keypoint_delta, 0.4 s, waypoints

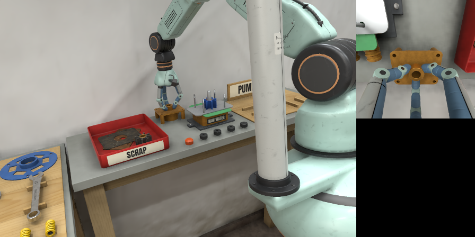R -69 361 1016, 0 100 -1, -99 0 14, 24, tips 0 -19 146, 18 11 146, -18 11 146. Base. Camera 408, -3 38 92, 100 9 0

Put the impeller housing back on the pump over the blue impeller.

R499467500486501502515501498t500525486i471481479m528483480 B500500500
